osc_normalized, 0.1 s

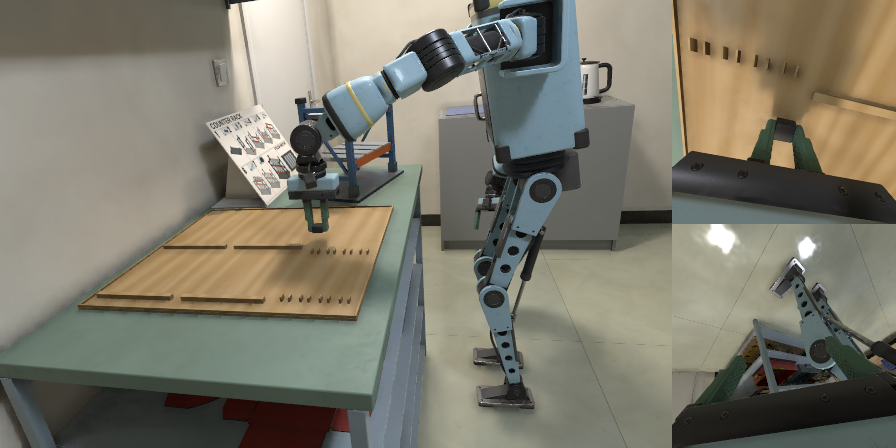R 28 -335 513, 17 52 -83, -77 60 22, 110. L 492 573 892, 1 0 -100, 100 0 1, 24. Base. Camera 196 1519 1271, 24 -90 -36, -97 -22 -10

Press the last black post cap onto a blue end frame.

[0.000, 0.000, 0.000, 0.000, 0.000, 0.000, -1.00, -0.010, -0.087, 0.105, 0.001, -0.006, -0.014, 1.00, 0.000, 0.000, 0.000]
